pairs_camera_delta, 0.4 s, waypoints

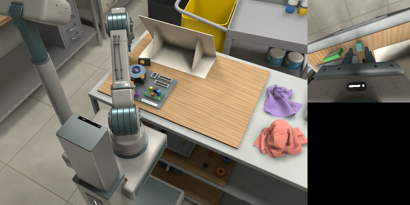R -159 -292 1688, 3 64 77, 66 -59 46, 36. Base. Camera 1180, -3 -64 -77

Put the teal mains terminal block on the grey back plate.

position x=+3 y=+24 z=+27 rotation rx=+0.0 ry=-0.3 rz=-0.4 | base forward=+0 left=+0 turn_left=+0.0
